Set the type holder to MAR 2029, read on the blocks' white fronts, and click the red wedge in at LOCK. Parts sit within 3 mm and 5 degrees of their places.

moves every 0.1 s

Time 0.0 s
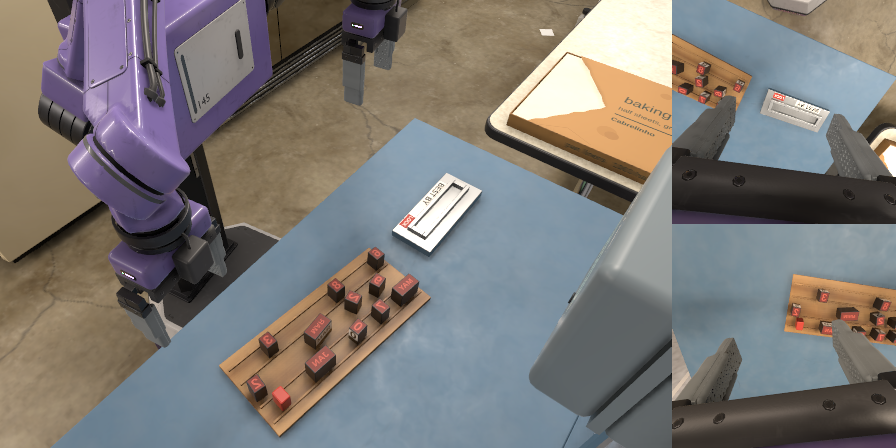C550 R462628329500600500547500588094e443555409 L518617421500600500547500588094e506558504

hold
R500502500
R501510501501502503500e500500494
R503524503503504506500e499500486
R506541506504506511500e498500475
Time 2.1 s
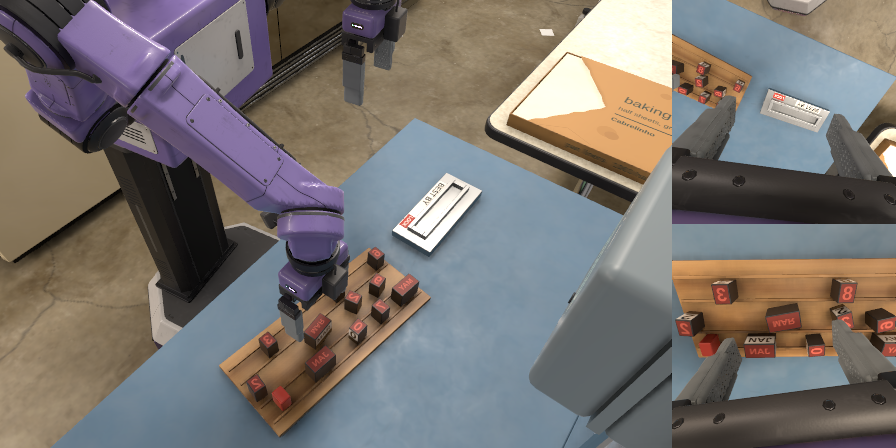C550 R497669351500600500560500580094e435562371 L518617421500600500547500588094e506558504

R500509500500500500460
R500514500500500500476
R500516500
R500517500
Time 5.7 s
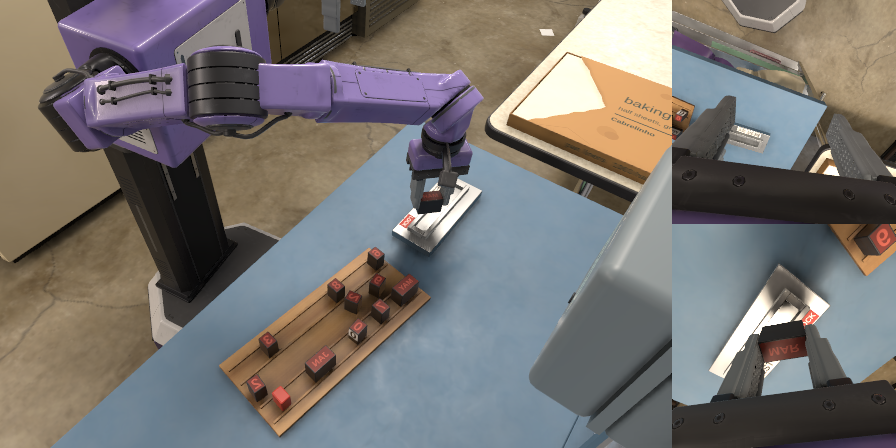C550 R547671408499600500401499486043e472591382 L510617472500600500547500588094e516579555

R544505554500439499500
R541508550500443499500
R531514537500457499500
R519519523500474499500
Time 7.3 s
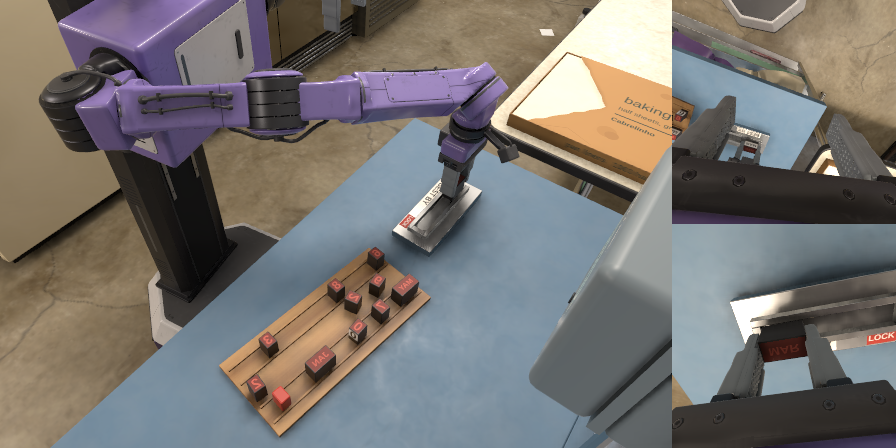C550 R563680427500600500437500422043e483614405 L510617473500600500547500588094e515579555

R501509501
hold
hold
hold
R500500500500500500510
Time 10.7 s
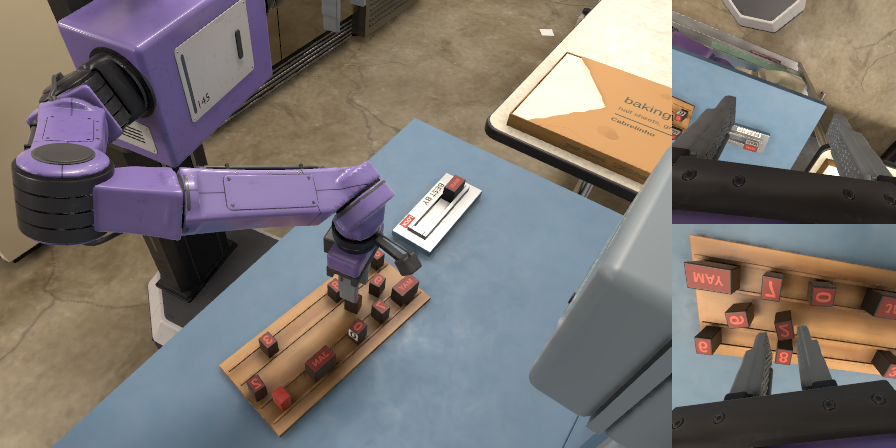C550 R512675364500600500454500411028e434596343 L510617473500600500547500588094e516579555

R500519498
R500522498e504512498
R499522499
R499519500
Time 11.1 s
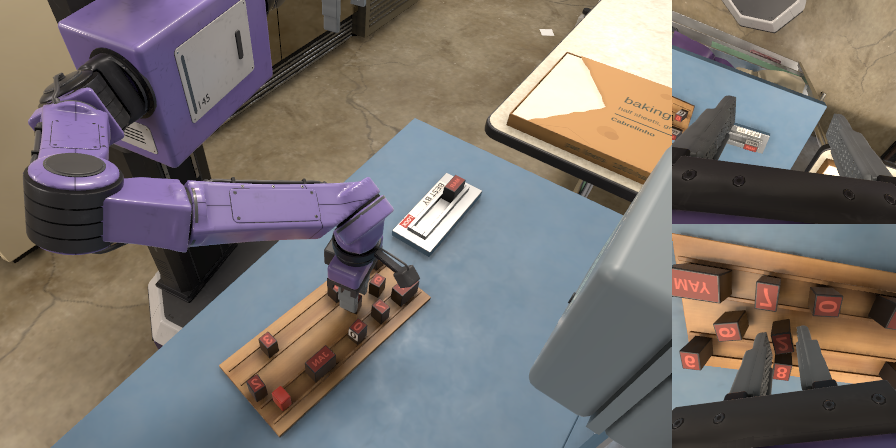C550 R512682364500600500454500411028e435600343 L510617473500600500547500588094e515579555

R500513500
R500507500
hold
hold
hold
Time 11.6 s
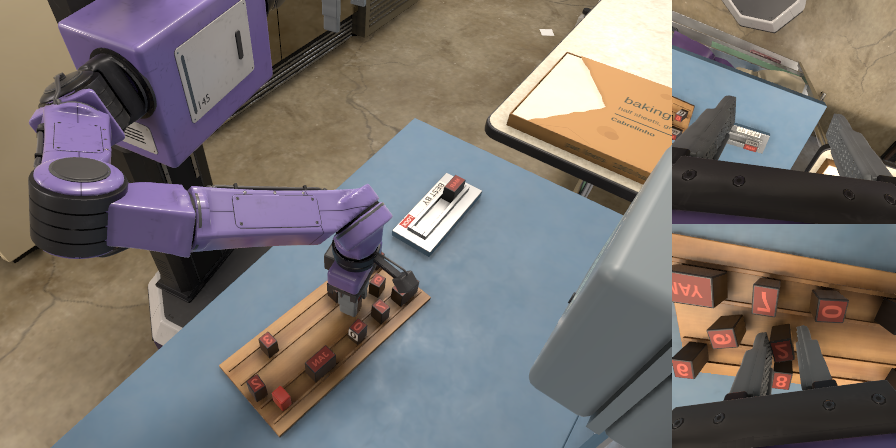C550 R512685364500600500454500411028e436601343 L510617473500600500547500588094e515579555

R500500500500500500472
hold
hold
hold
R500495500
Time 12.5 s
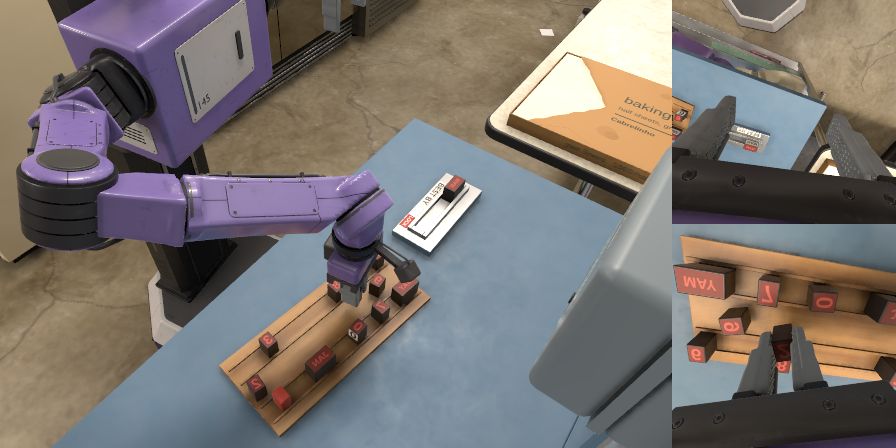C550 R512677364501600500454501411019e435598343 L510617473500600500547500588094e515579555

R517464522500502501500e516483513
R531475539500504501500e534486521
R543486553500506500500e549489530
R549494561500506500500e556493538
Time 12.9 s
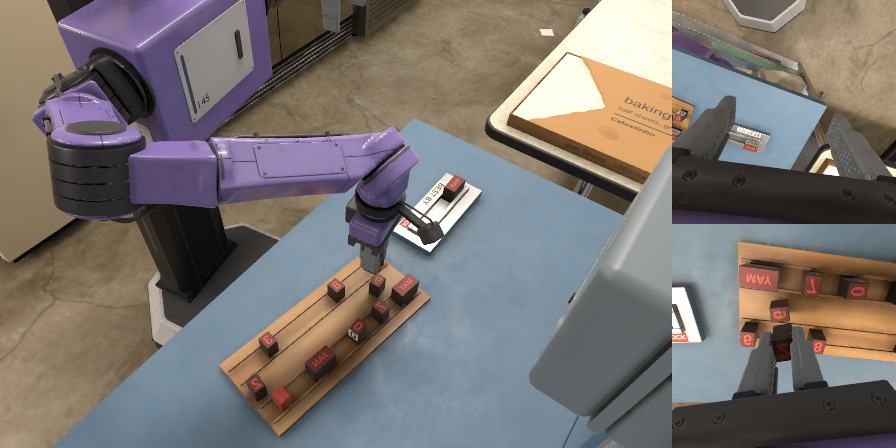C550 R522668376500600500450500413019e443593349 L510617473500600500547500588094e515579555

R552498565500507499500e558498544
R552500567500507499500e557502550
R553500567500507499500e554507555
R553501567500507499500e551511560
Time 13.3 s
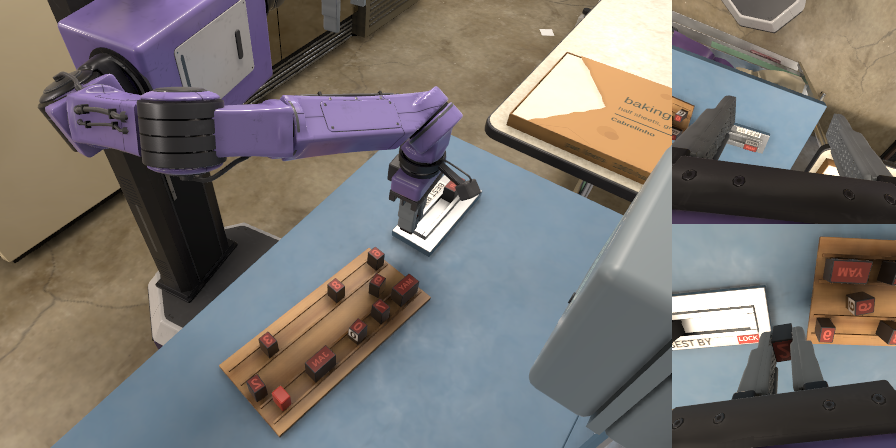C550 R539668396499600500444499417019e462593364 L510617473500600500547500588094e515579555

R553501567500507499500e548517565
R548505561500506499500e541522564
R538514549500505499500e531526554
R526522533
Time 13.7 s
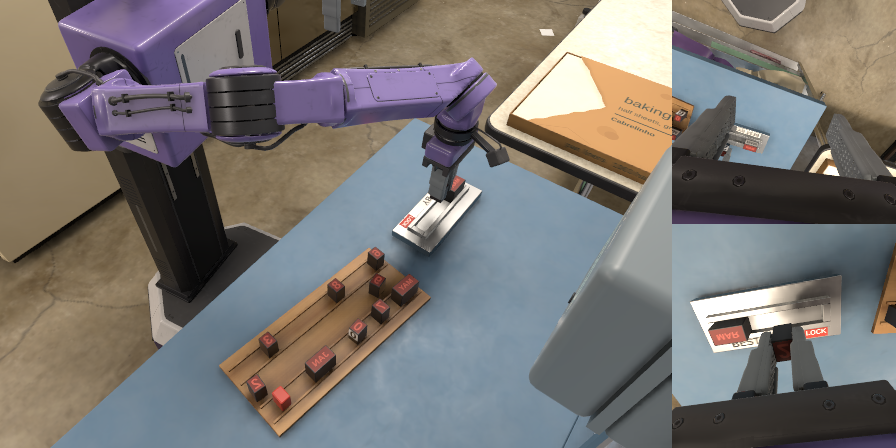C550 R554671415499600500438499421019e476599384 L510617473500600500547500588094e515579555

R514527518
R506524506
R502515501500501499500
hold
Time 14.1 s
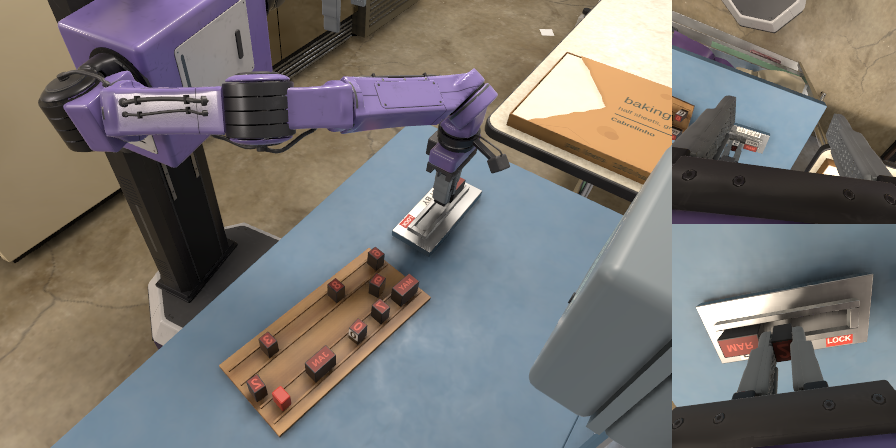C550 R556677418500600500437500422019e480605390 L510617473500600500547500588094e515579555

hold
hold
R499503499
R499506498
R499509498
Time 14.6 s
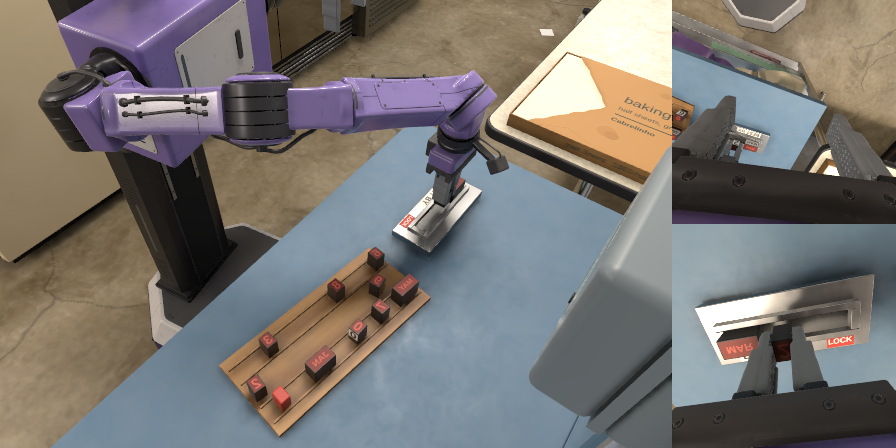C550 R556678418500600500437500422019e480605390 L510617473500600500547500588094e516579555

R500510499
R500510500
R500510500
R500508500
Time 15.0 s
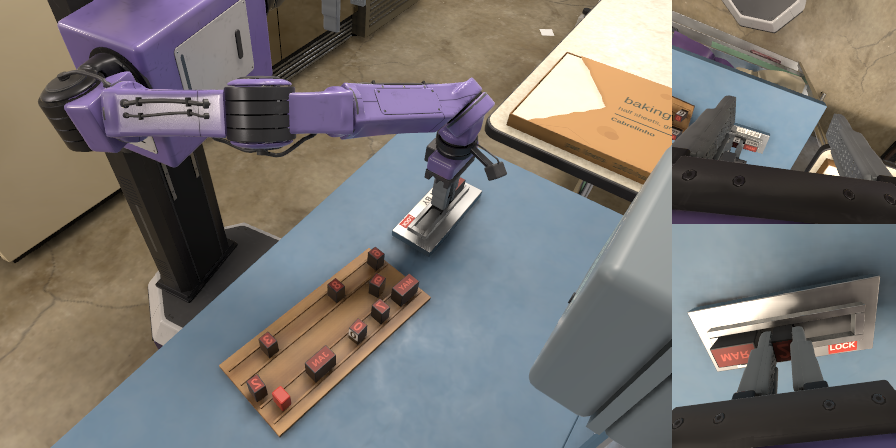C550 R556682418500600500437500422019e480607390 L510617473500600500547500588094e516579555

hold
hold
hold
R500501500500500500510
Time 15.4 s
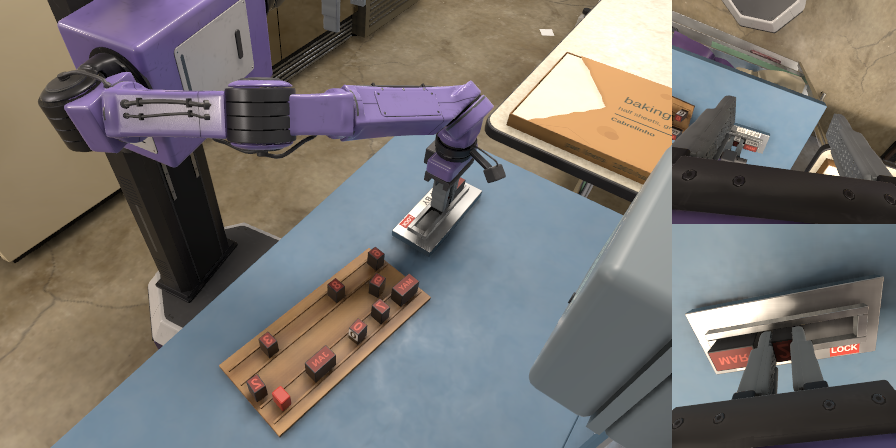C550 R556682418500600500437500422019e480607390 L510617473500600500547500588094e516579555

R500501500500500500505
hold
hold
R500495500
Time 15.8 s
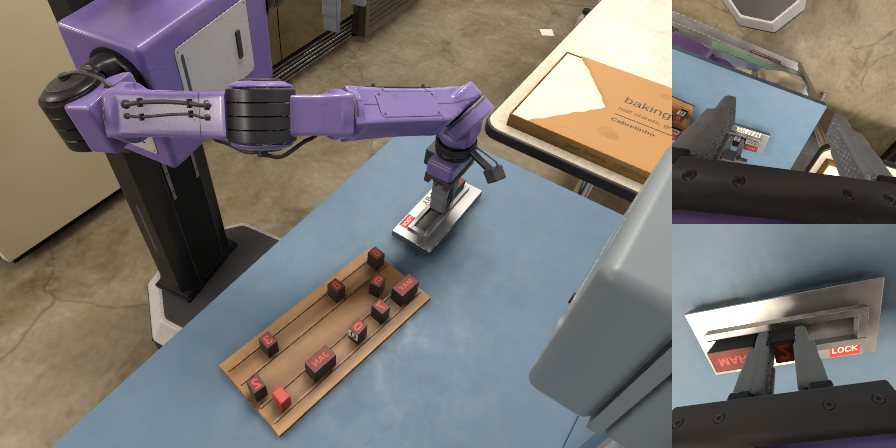C550 R556683418500600500437500422024e480607390 L510617473500600500547500588094e516579555

R500489500
R500479499
R500471499
R495469492
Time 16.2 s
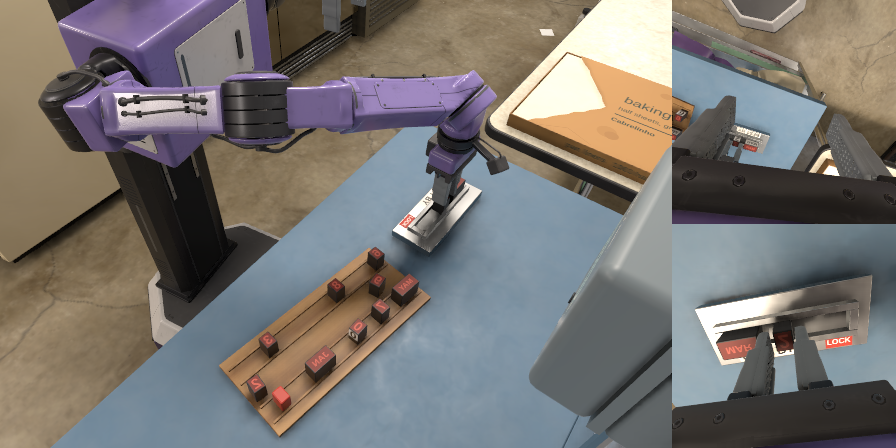C550 R556676417500600500437500422024e479604389 L510617473500600500547500588094e516579555

R487473479
R476482461500500500508e479479458
R467492444
R460500433501501500500
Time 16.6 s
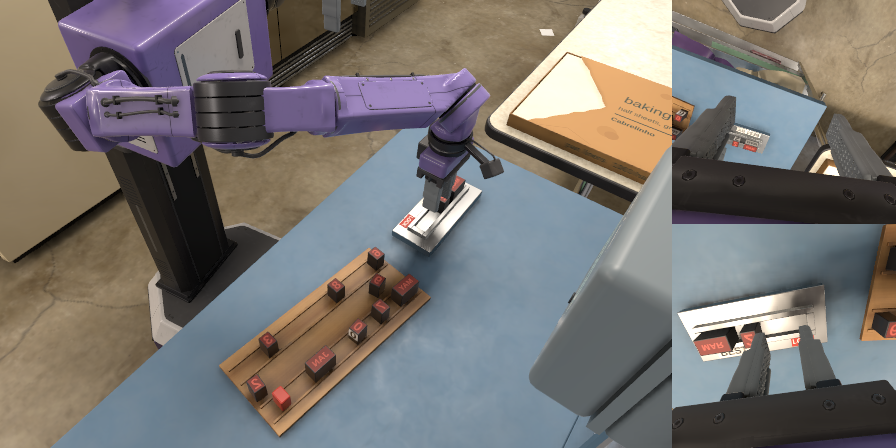C550 R549671405501600500437500422032e474597379 L510617473500600500547500588094e516579555

R457505428
R455506427500501501500e455493444
R455506427500501501500e454498449
R455506427e451501453
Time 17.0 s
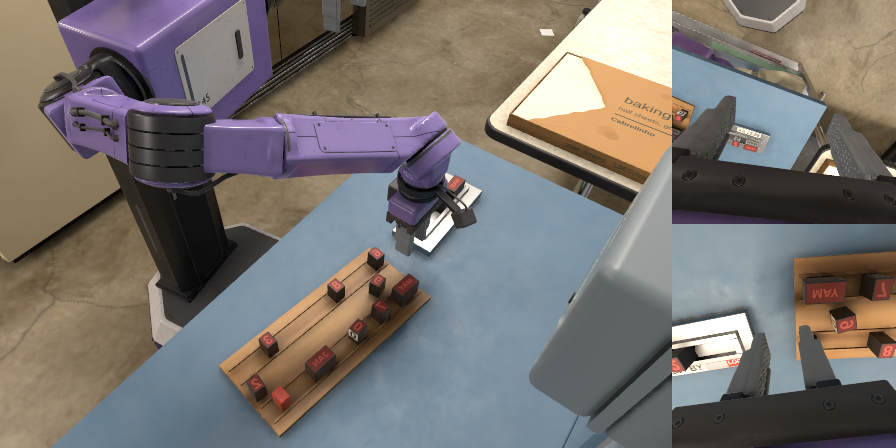C550 R535672382501600500436501423032e459594360 L510617473500600500547500588094e516579555

R455506426500501501500e450503458
R456506428500501501500e450505463
R458506431e452508468
R464505441500501501500
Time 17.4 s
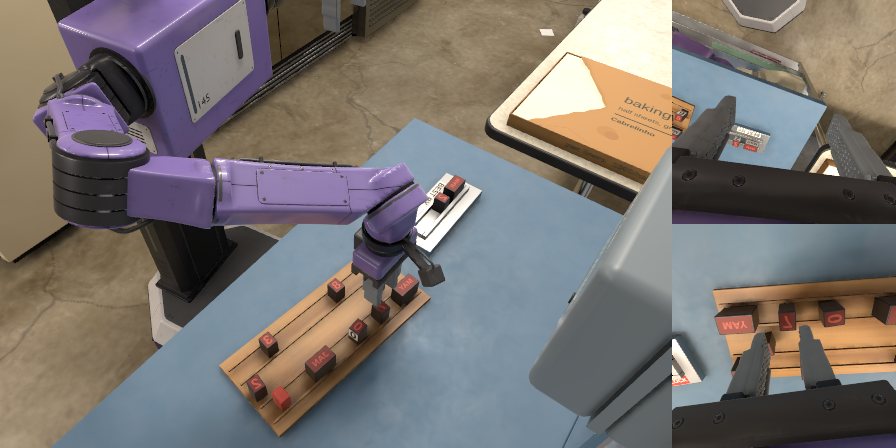C550 R521674359501600500435501424032e443595348 L510617473500600500547500588094e515579555

R472505453
R481503469
hold
hold
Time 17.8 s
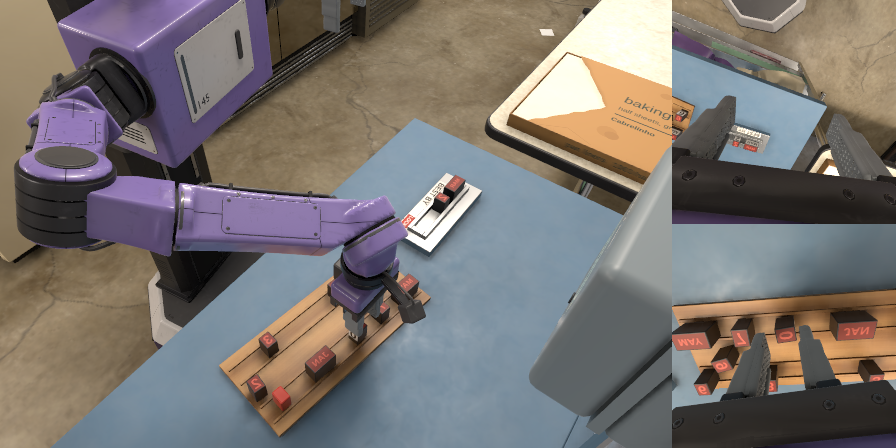C550 R515675349500600501435501424032e434597343 L510617473500600500547500588094e515579555

hold
hold
hold
R500506500500501500500
R500512500
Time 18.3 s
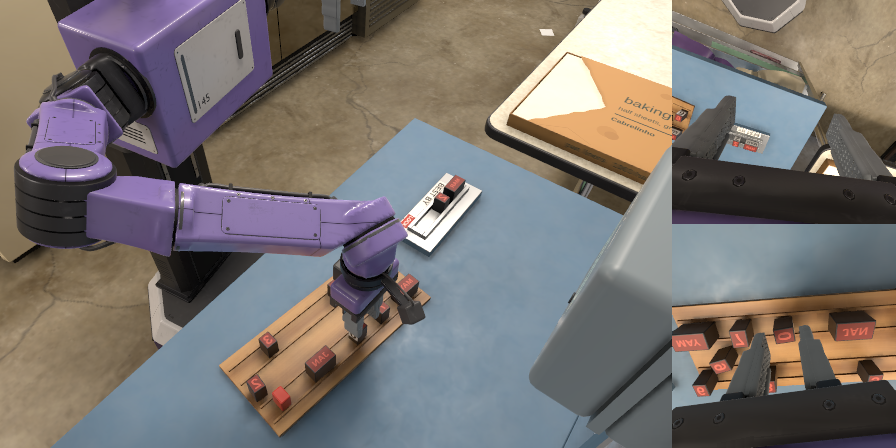C550 R515676349500600500435500424032e434597343 L510617473500600500547500588094e515579555

R500519500
R500522500
R500522500
R499520500
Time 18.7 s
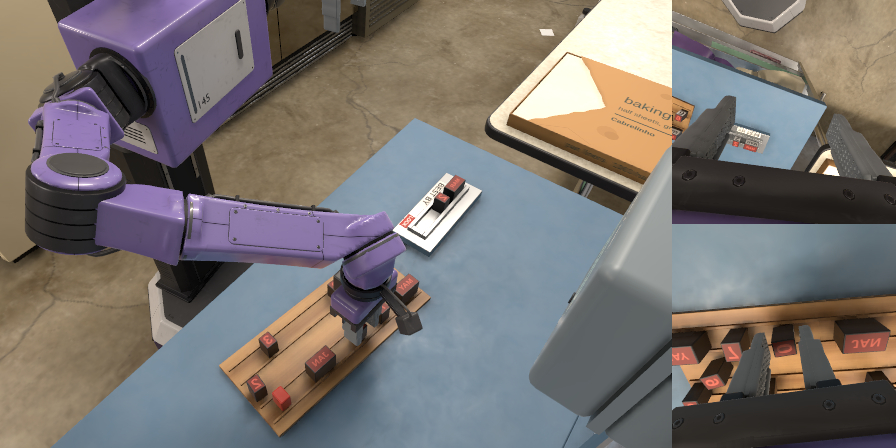C550 R515682349500600500434500425032e436600343 L510617473500600500547500588094e515579555

R500513500
hold
R500502500
hold
hold
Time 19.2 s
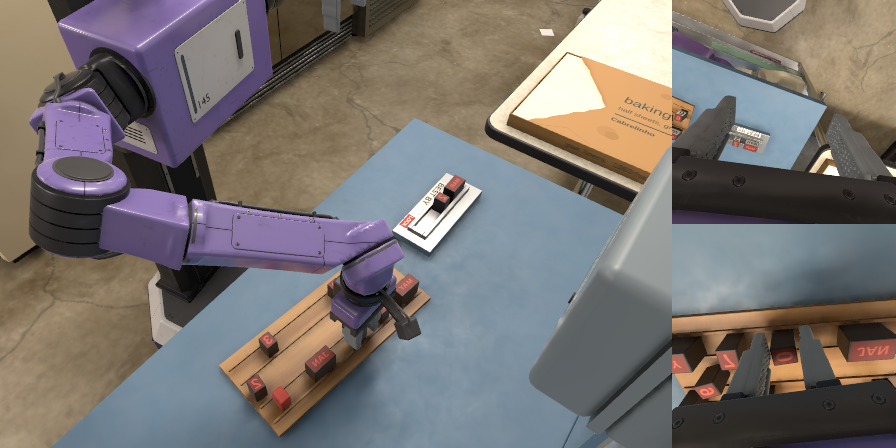C550 R515685349500600500434500425032e436601343 L510617473500600500547500588094e515579555

R500499500500500500468
hold
hold
R500500500
R500495500
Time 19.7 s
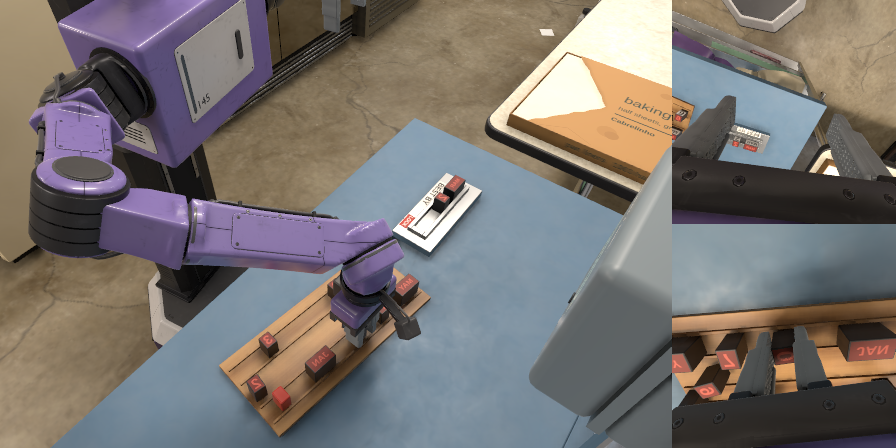C550 R515685349500600500434500425023e436601343 L510617473500600500547500588094e515579555

R500487500
R500474500e494492500
R500462500e492488501
R505459509500506500500e498484505
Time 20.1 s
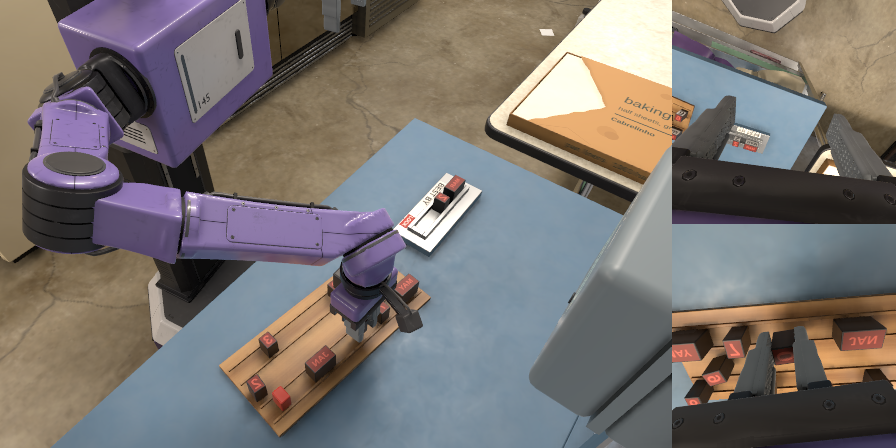C550 R515678349500600500434500425023e435599343 L510617473500600500547500588094e515579555

R514464525500518500500e512479513
R525475545500531500500e529476523
R535486561500542501500e542476532
R540494570500548500500
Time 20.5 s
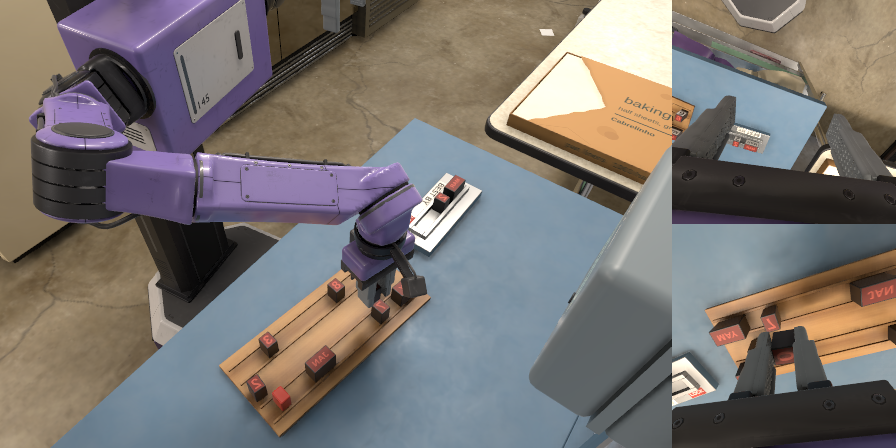C550 R521669360500600500416500445023e441591349 L510617473500600500547500588094e515579555

R542498574500551500500
R542500575500552499500
R542500576500553499500
R543500576500553499500e547496562
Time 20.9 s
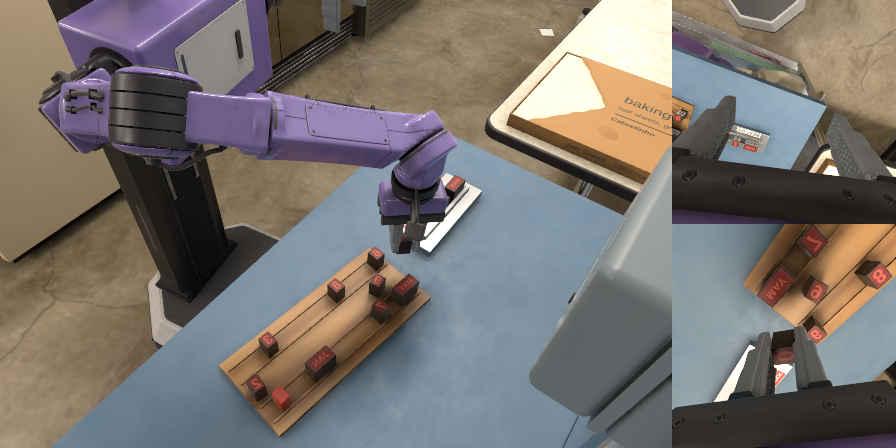C550 R533668381500600500400500492023e458585365 L510617473500600500547500588094e516579555

R543500576500553499500
R539505569501548499500
R532514557501539499500
R522522539501527499500
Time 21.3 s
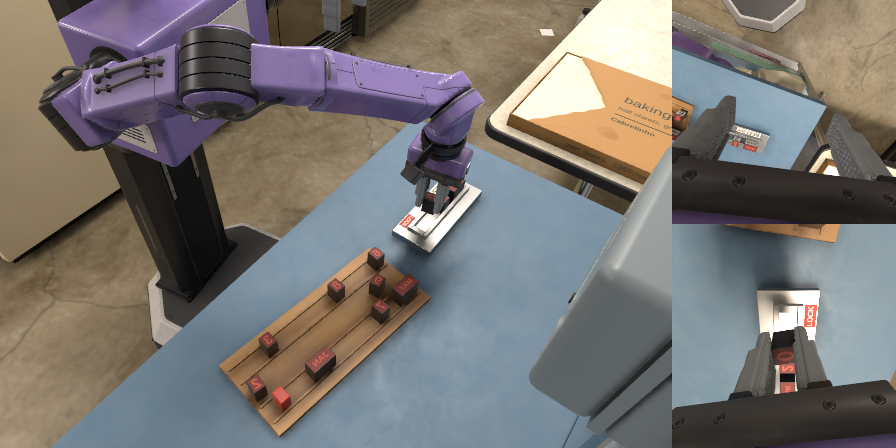C550 R548670406500600500414500552023e472587385 L510617473500600500547500588094e516579555

R512527521
R505524508500507499500
hold
hold
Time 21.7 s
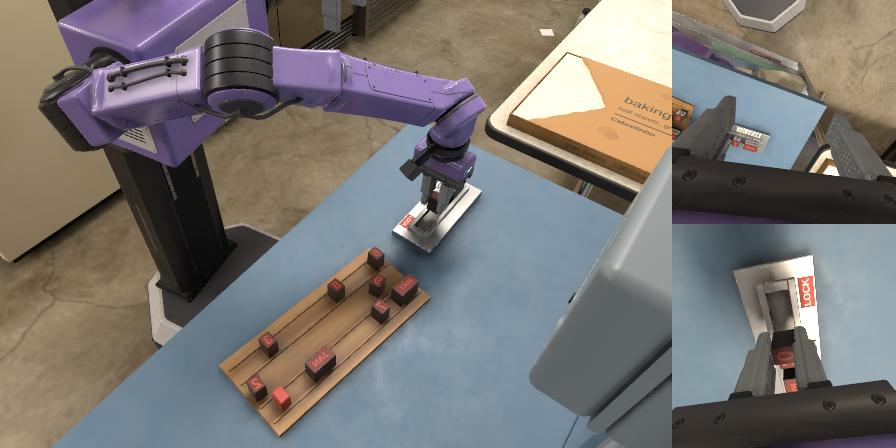C550 R551677412500600500422500563023e476592390 L510617473500600500547500588094e516579555

R500502499500500500500
hold
hold
R501503501
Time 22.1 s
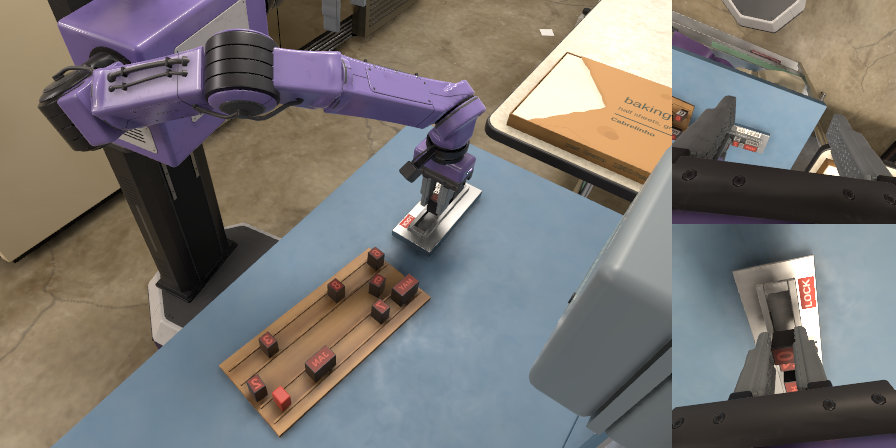C550 R551678412500600500422500563023e476592390 L510617473500600500547500588094e516579555

R501506502
R501508502
R501509501
R501509501
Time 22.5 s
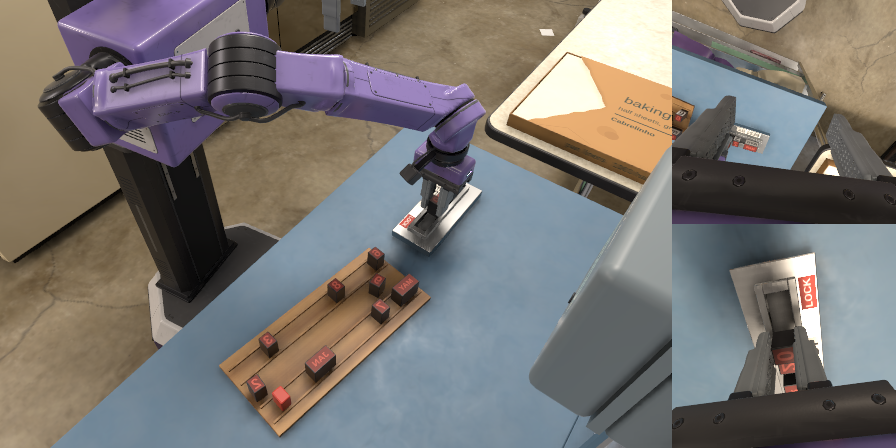C550 R551680412500600500422500563023e476594391 L510617473500600500547500588094e516579555

R501509501
R502507503
R504504505
R505501506
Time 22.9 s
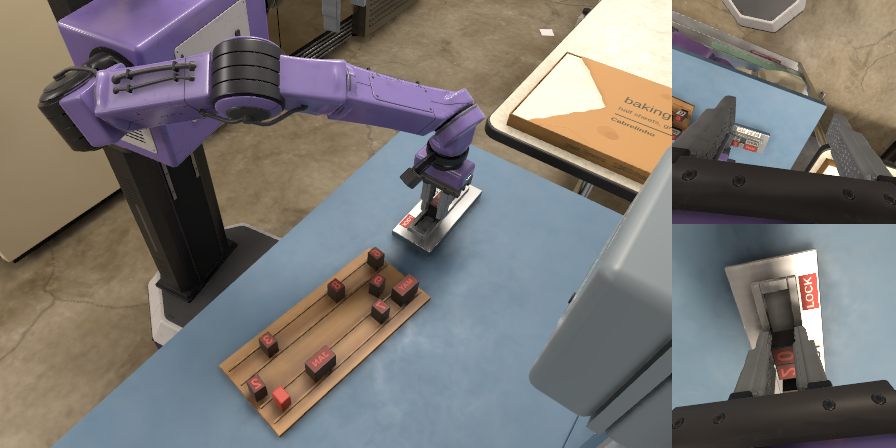C550 R552682413500600500422500563023e477595392 L510617473500600500547500588094e516579555

R506500507
R506500507
R505501507
R504501505
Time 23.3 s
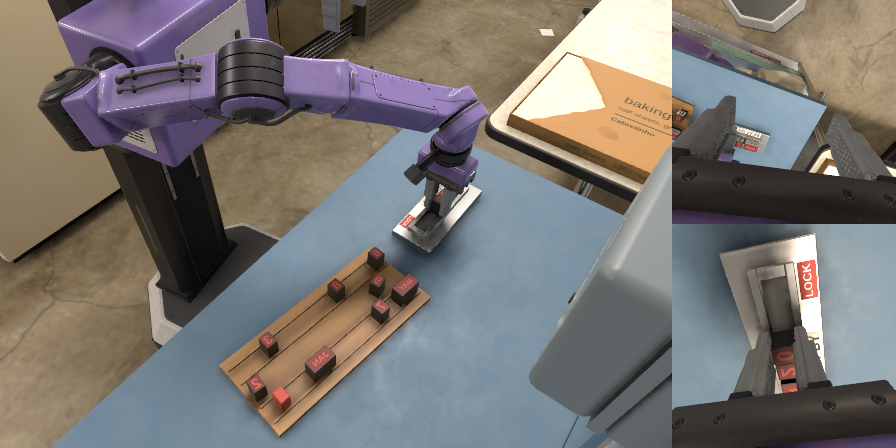C550 R554682415500600500422500563023e479597394 L510617473500600500547500588094e516579555

hold
hold
hold
R500500500500500500510
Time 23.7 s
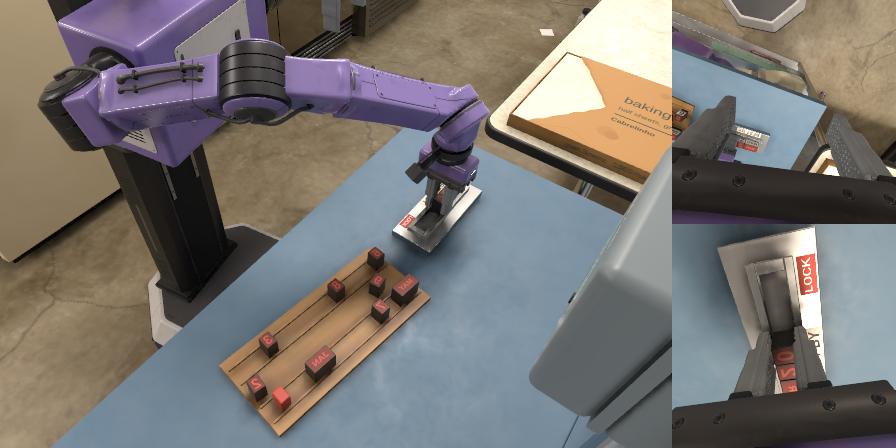C550 R554683416500600500422500563023e479598395 L510617473500600500547500588094e516579555

R500500500500500500509
hold
hold
R500499500
R500493500
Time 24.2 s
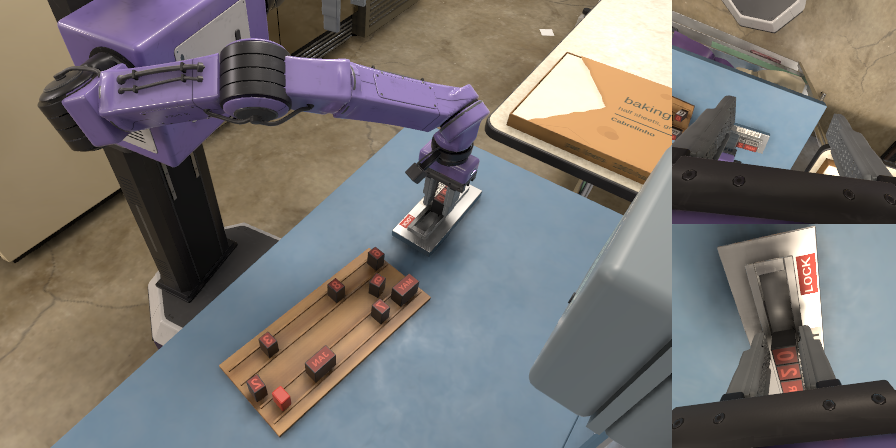C550 R554683416500600500422500563032e479598395 L510617473500600500547500588094e516579555

R500485500
R500475500
R498469498
R489470487500501500500e487478485
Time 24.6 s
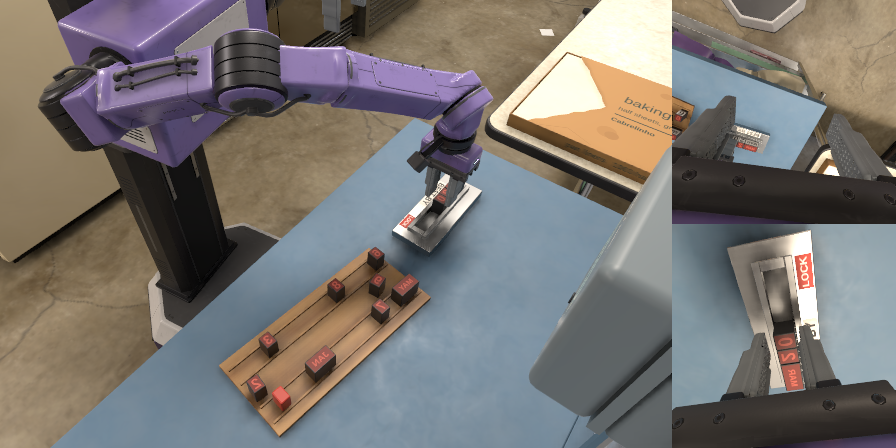C550 R554676416500600500422500563032e478594395 L510617473500600500547500588094e516579555

R477477474500502500500
R463487458500503500500
R453495447500504500500
R446500439500504501500
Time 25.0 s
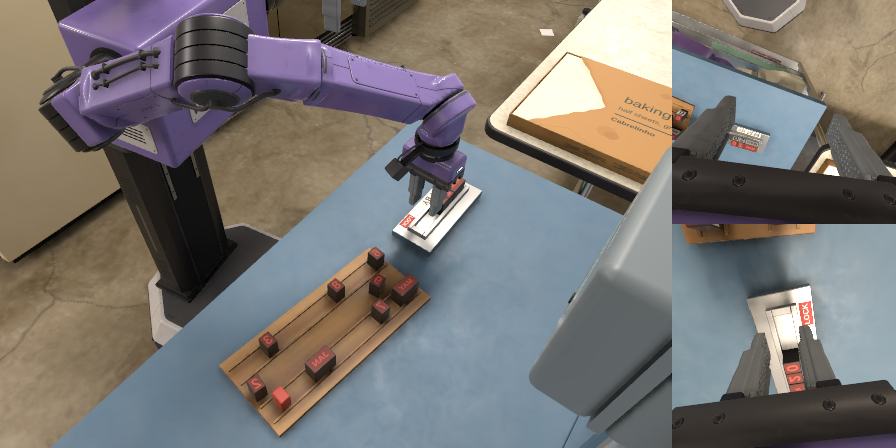C550 R543670403501600500424501565032e469584384 L510617473500600500547500588094e515579555

R443503437500505501500e455475451
R442504436500505501500
R442504437501505501500
R443504436500505501500
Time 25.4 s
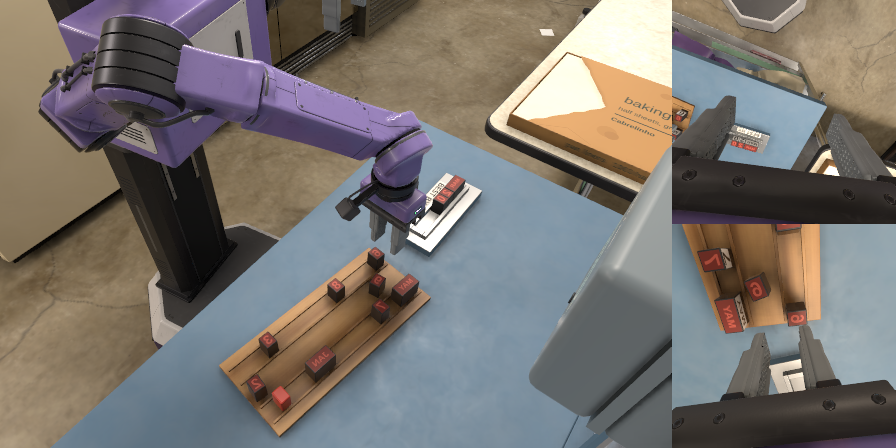C550 R527671385501600500428501569032e454576369 L510617473500600500547500588094e515579555

R443504436500505501500
R443505436500505501500e446496465
R442505437500505501500e444501466
R442505436500505501500e442505469
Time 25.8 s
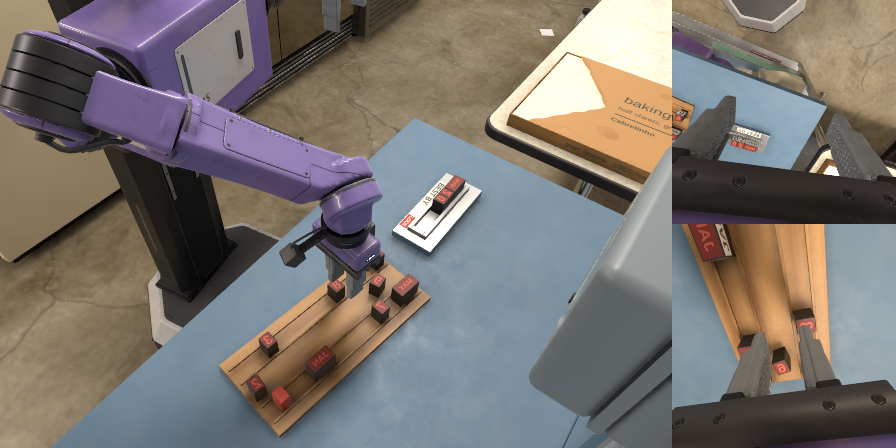C550 R506673362501600500432500573032e437574358 L510617473500600500547500588094e515579555

R442505436500504501500e442507473
R442505436500505501500e442510477
R443505437500505501500e443513481
R445505440499505501500e446515485
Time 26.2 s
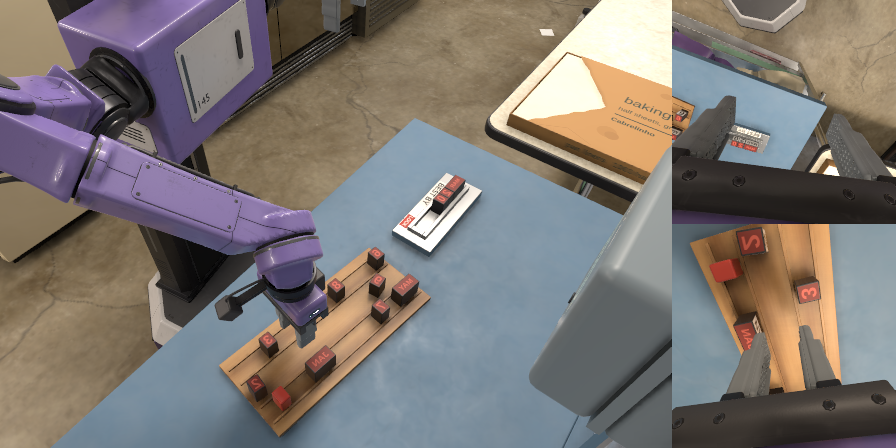C550 R488674342501600501436500577032e417577350 L510617473500600500547500588094e516579555

R449504444499504501500e451516489
R458504454499503501500e462514492
R469503466
R481502479
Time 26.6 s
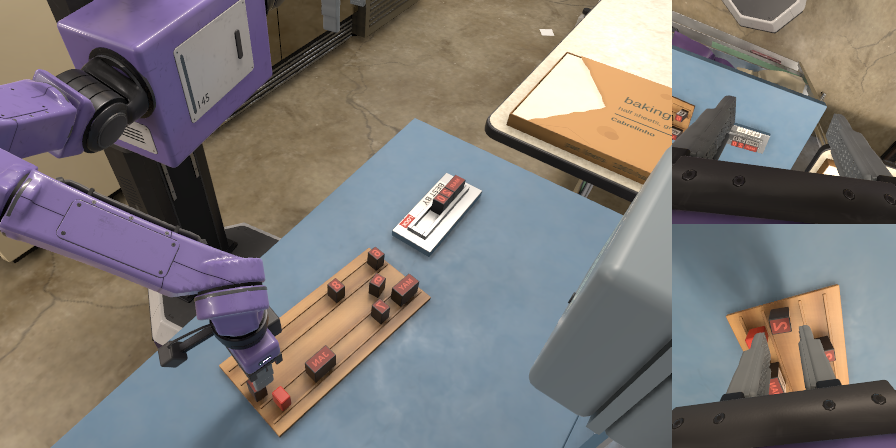C550 R475675328501600500438500579032e403582347 L510617473500600500547500588094e515579555

hold
hold
R499500499500501501500
hold
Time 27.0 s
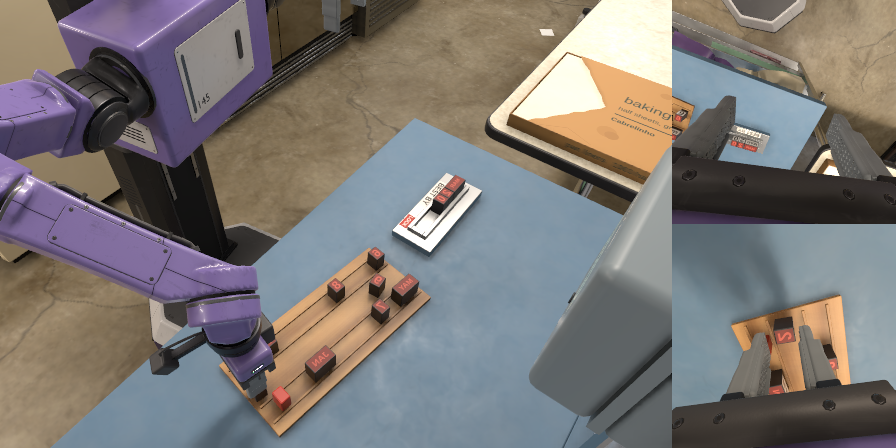C550 R474675326500600500439500579032e401582346 L510617473500600500547500588094e516579555

hold
hold
R500506500
R500512500
R500519500
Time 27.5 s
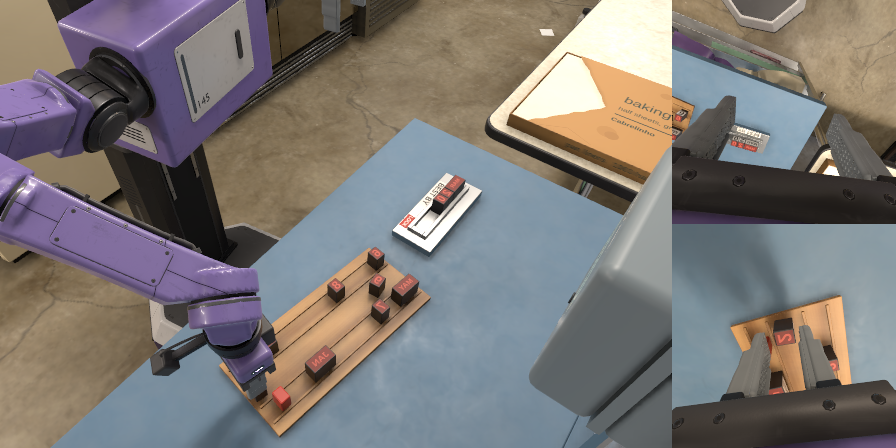C550 R474676326500600500439500579032e402583346 L510617473500600500547500588094e516579555

R500522499
R500522500
R500519500
R500512500
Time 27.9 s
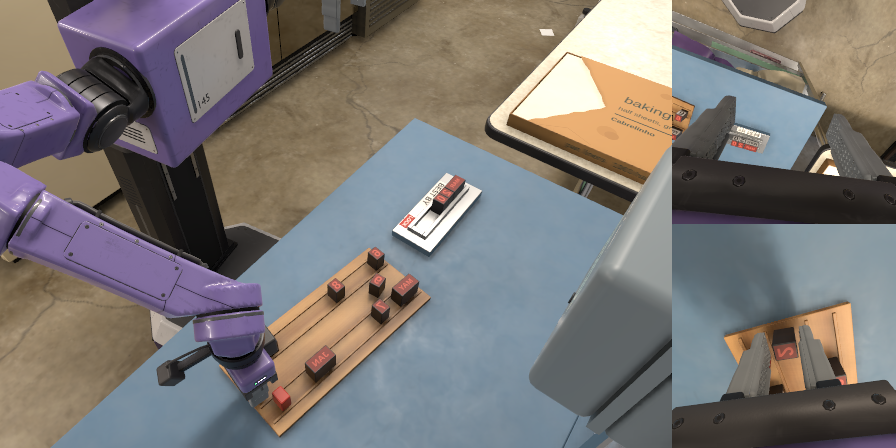C550 R474683326500600500439500579032e404585345 L510617473500600500547500588094e516579555

R500506500
R500502500
hold
hold
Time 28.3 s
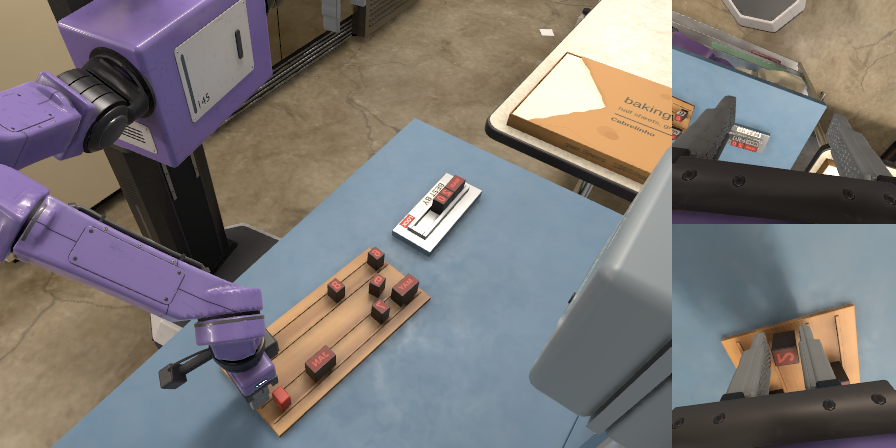C550 R474685326500600500439500579032e405585344 L510617473500600500547500588094e516579555

R500500500500500500468
hold
hold
hold
R500495500e496501500
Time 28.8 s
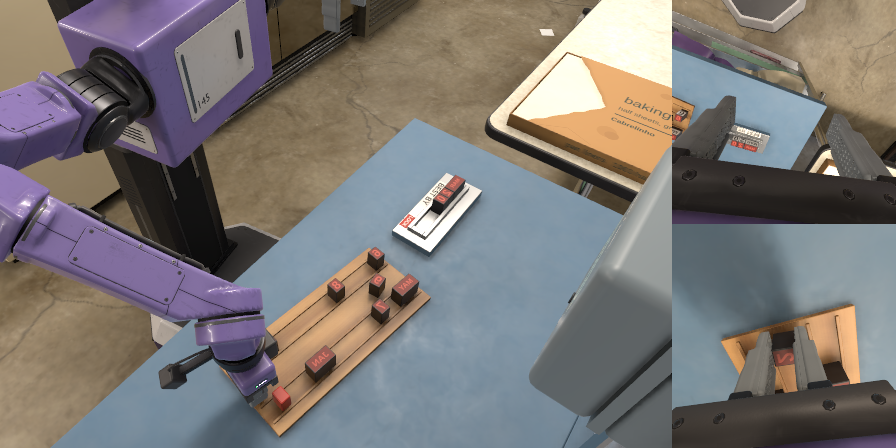C550 R474685326500600500439500579023e405585344 L510617473500600500547500588094e516579555

R500486500
R500474500
R500462500
R507459509
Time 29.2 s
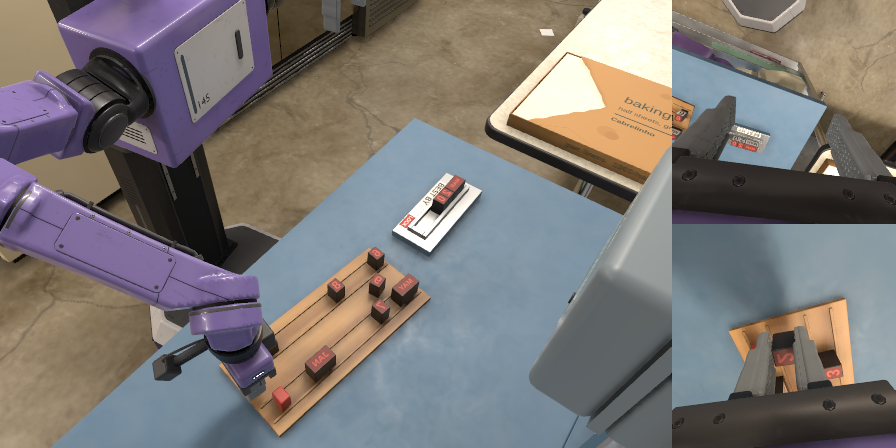C550 R474678326500600500439500579023e402583346 L510617473500600500547500588094e515579555

R519464522500499500500e508482511
R534475539500497500500e525482510
R546486551500496500500e540483510
R553495560500495500500e552484513
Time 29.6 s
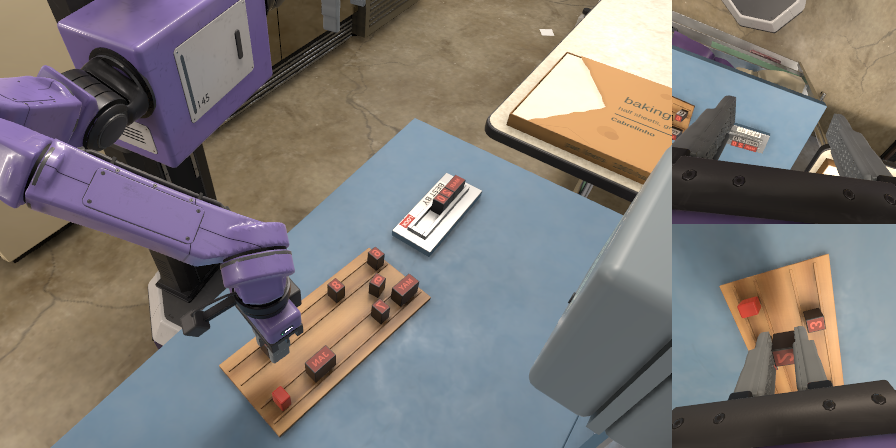C550 R484668338500600499437500578023e408577349 L510617473500600500547500588094e515579555

R557499564500495500500e558486516
R558500566501494500500
R558500567501494499500
R558501566501494499500
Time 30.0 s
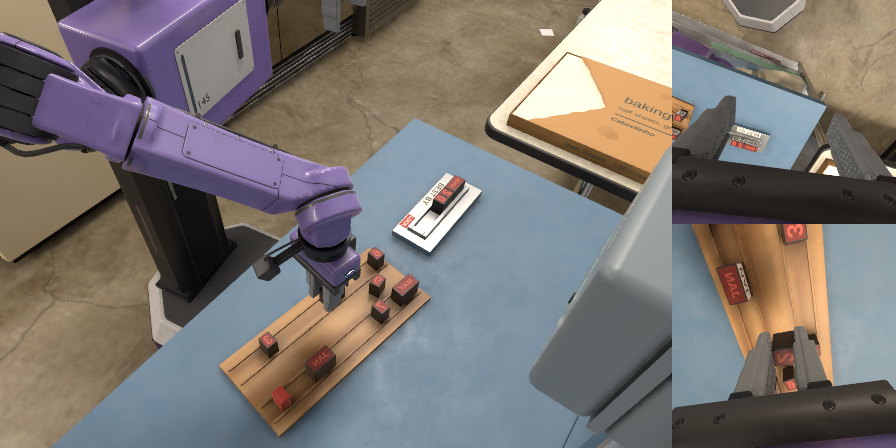C550 R501668355499600499433500574023e428573355 L510617473500600500547500588094e515579555

R558501566501495499500
R558501566501495499500e557505531
R558500566501495499500e555510533
R558500566501495499500e554514536
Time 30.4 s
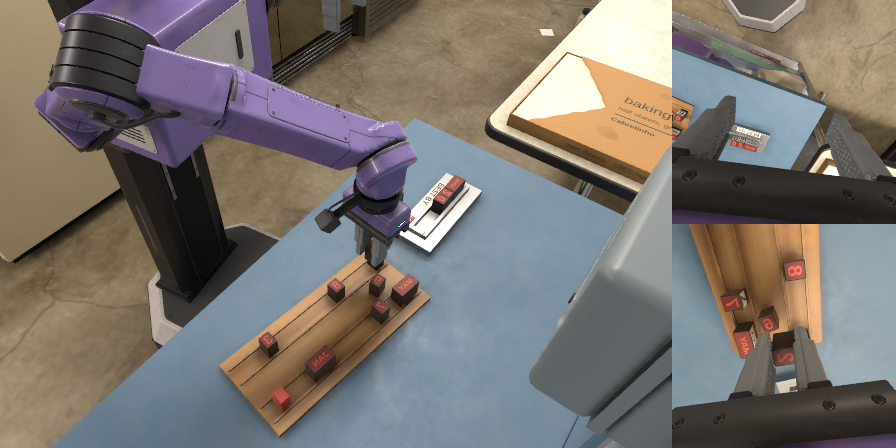C550 R522668379499600500428499570023e447573365 L510617473500600500547500588094e515579555

R558500566500495499500e552517540
R558500566500495499500
R558500567500494499500
R553505561501495498500
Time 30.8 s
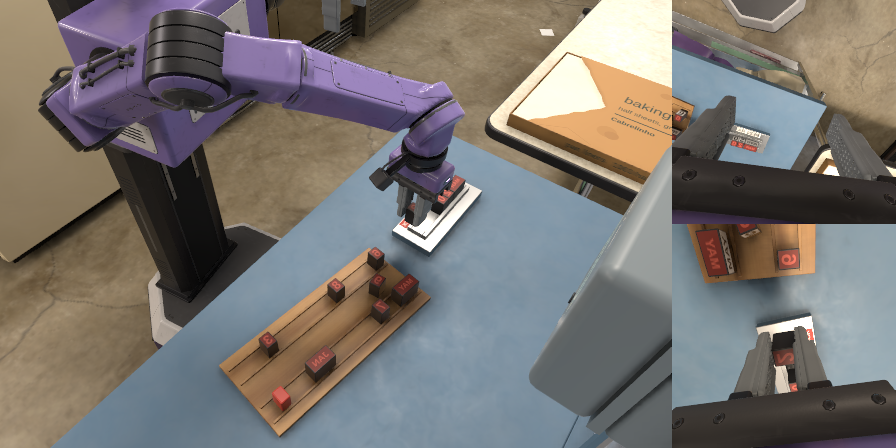C550 R540668400499600499424499565023e464580379 L510617473500600500547500588094e515579555

R543514550501496498500
R530522534501497498500
R517527518
R508523507
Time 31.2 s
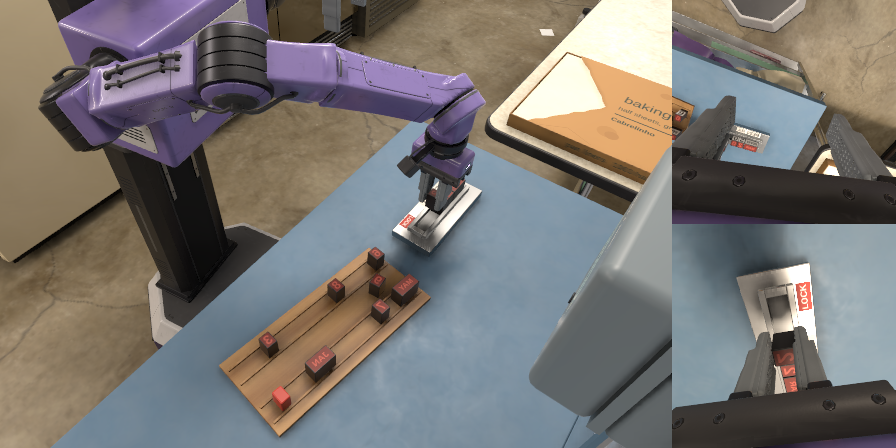C550 R550675411500600500422500563023e474589389 L510617473500600500547500588094e515579555

R503515500
hold
hold
hold
R500503501
